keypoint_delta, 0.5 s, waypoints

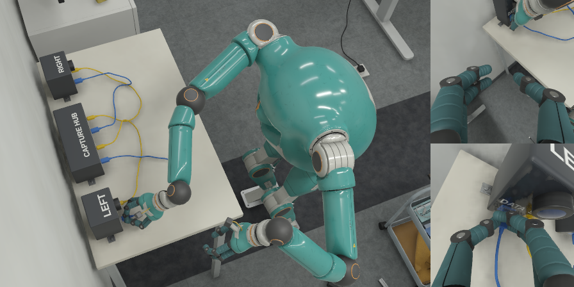R -225 1577 584, -70 71 -7, -52 -44 73, 0, tips 0 -10 144, 12 -6 141, -12 13 146. L 42 1450 466, -71 70 9, 33 21 92, 34, tips 0 26 146, 12 -24 147, -12 -24 147. Base. Camera 1621, 3 88 48, 100 -3 0

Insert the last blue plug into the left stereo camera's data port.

R487502498499499501499499501t500531478i500486491m500469484 L498501499502501505499499496t500500500i500500500m500500500 B500500500
